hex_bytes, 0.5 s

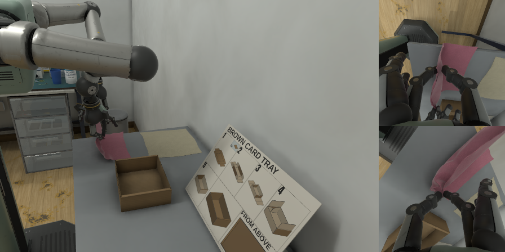R -324 552 958, 7 97 23, 30 -24 92, 0, tips 0 -8 146, 23 83 143, 0 10 149, -23 78 145. L -391 551 1133, 1 100 -7, 92 2 40, 0, tips 0 8 146, 23 -78 145, 0 -7 148, -23 -78 145. Base. Camera 670, 3 45 89, 100 -8 0

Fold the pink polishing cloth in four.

8B6755854800800800FFF80080080080080080080080080080080080081072F8747BA7EE7F0FF0800800800800800800800800800800800800800800800
